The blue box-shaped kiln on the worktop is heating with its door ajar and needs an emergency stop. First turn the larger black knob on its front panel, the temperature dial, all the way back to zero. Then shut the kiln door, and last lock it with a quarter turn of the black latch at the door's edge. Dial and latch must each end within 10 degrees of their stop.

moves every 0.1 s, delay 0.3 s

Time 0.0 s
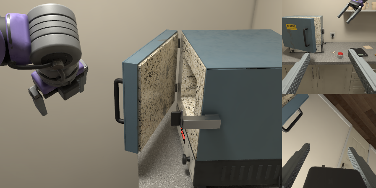C526 R458574391481573565423531443080e391578316 L358583410600507502503491400080e331575311

hold
R503505501498497497500
R507512504495493492500
R512520506492489486500
R516526508489486482500
R518530509488483480500
R519532509487481479500
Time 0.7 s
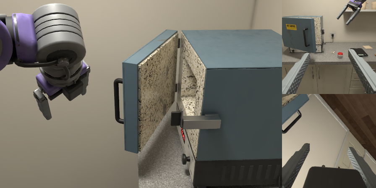C526 R461579392484579559433535434080e394578315 L358583410600507502503491400080e331575311

R520533510487480479500
R521534511487480479500
R522534511487480479500
R522534511487480479500
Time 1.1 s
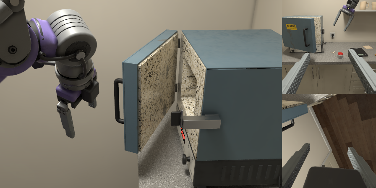C526 R469593396496592539465536413080e400576314 L358583410600507502503491400080e331575311

R523534512487480479500
R523534512488480479500
R524534513488480478500
R525534514488480478500
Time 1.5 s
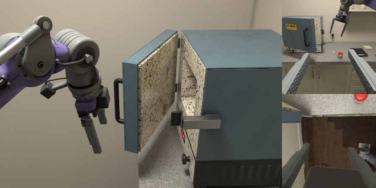C526 R478608401517596522503522403080e404575313 L358583410600507502503491400080e331575311

R525534515488480479500
R525533515489479479500
R524531516489478479500
R523529517489478480500
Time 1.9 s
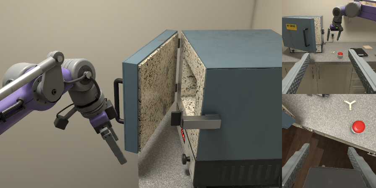C526 R488621407538591515533502406080e406575312 L358583410600507502503491400080e331575311

R523527518489478480500
R522525519489478480500
R520524519488478480500
R519522519488478481500
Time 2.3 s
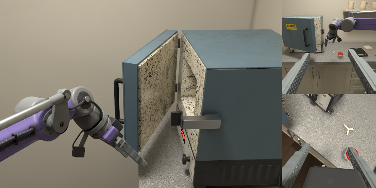C526 R500636415562577517560469426080e409575314 L358583410600507502503491400080e331575311

R517521519488479481500
R516521518487480480500
R515521518486480479500
R515521517486481478500
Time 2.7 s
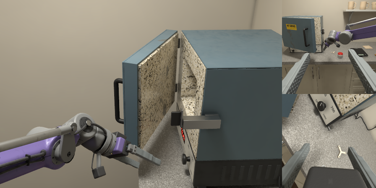C526 R507644422573563526566443452080e412575319 L358583410600507502503491400080e331575311

R514522517487485478500
R513523518489489479500
R511520517494494482500
R509515514501500487500
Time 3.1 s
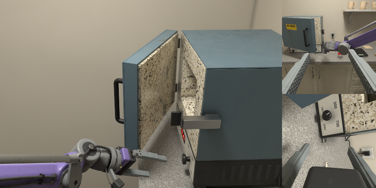C526 R515655430583541538549414487080e419577332 L358583410600507503503491400080e331575311

R505509509503503492500
R501504504502502497500
hold
hold
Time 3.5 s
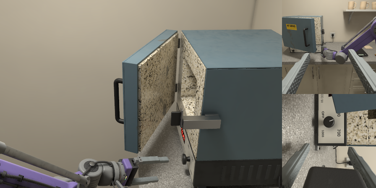C526 R518662436589525540530405491080e427582347 L358583410600507503503491400080e331575311

R502500500
R507505503503503499500
R512510507506507497500
R517513512509509496500
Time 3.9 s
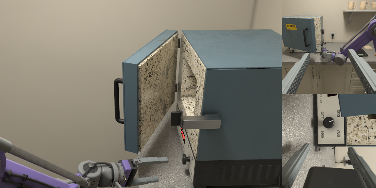C526 R519662437589524539530405491080e427582348 L358583410600507502503491400080e331575311

R520512515510511496492
R521509518511512496500
R521506521512511496485
R521504523512511496500
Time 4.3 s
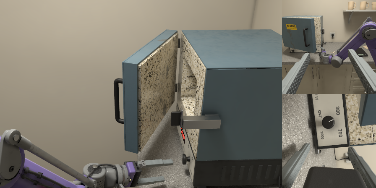C526 R524666440593516532524405478080e431587356 L358583410600507502503491400080e331575311

R520502523511511497495
R520500521511511497500
R519498518510510497492
R517498514507508497500
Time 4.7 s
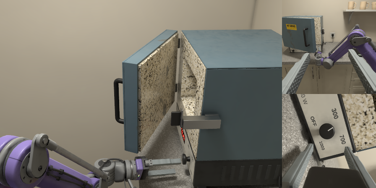C526 R535669450599506515512411457060e438602373 L358583410600507503503491400080e331575311

R514498509505505498500
R508499504503502499500
R503500501501501499500
R500500500
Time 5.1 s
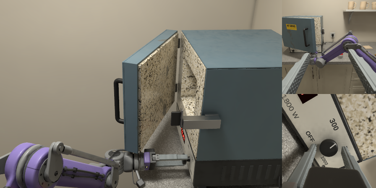C526 R541668456600501504503415447052e441610379 L358583410600507502503491400080e331575311

R500500500500500500482
hold
hold
hold
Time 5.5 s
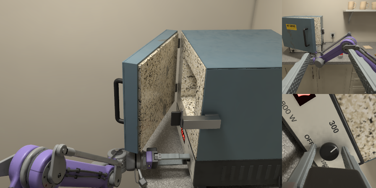C526 R543668457600500503501416445052e443612380 L358583410600507502503491400080e331575311

hold
hold
R500500500490500500500
R500500500479500499500
R500500500471500499500
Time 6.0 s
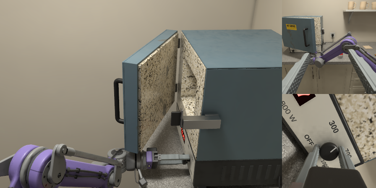C526 R543668457600500503501416445038e443612380 L358583410600507502503491400080e331575311

R500500500467500499500
R500500500466500499500
R500500500466500499500
R500500500465500499500
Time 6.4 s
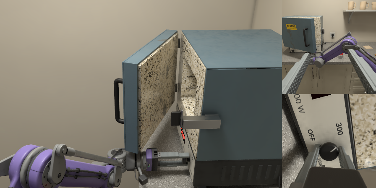C526 R543668457600500503500403475038e443612380 L358583410600507502503491400080e331575311

R500500500466500499500
R500501500472500500500
R500501500480500500512
R500501500490500500500
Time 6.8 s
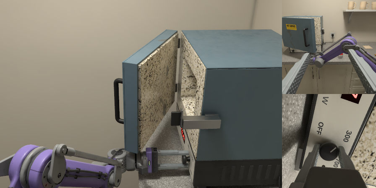C526 R543668457600499503499403526038e443612380 L358583410600507502503491400080e331575311

R500501500497500500500
hold
R499500500502500500500
R499499500513500501500
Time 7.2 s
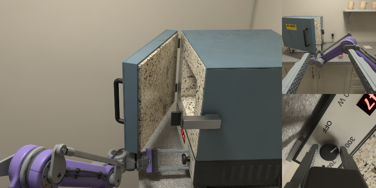C526 R543668457600500503498413549050e443612380 L358583410600507502503491400080e331575311

R500499500526500501500
R501500500537500501500
R501501500543500502500
R500500500545500502500
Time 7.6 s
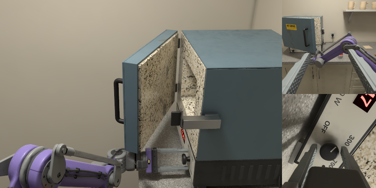C526 R542668457600500503499407537050e442612380 L358583410600507502503491400080e331575311

R500500500544500502500
R500500500536500501500
R500500500526500501500
R500500500514500501500
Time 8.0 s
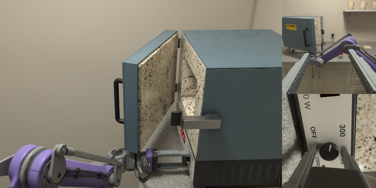C526 R543668457600500503501403475050e443612380 L358583410600507502503491400080e331575311

R500500500505500500500
hold
R500500500500500500485
hold
